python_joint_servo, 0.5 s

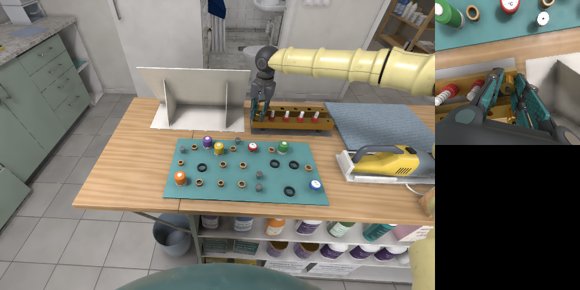R joints 104 39 68 90 -79 -77 79, 829 -203 82, 0 0 -100, 51 86 0, 25. Torso joints 652. Base. Camera 131 -4 622, 70 -3 -72, -4 -100 0
arm.servo_j([1.815, 0.688, 1.194, 1.575, -1.381, -1.352, 1.371])
arm.gripper.move(0.025)
torso.move(0.652)
base.move(0.000, 0.000, 0.000)

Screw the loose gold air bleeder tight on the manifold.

arm.servo_j([1.848, 0.675, 1.143, 1.572, -1.350, -1.323, 2.319])
arm.gripper.move(0.000)
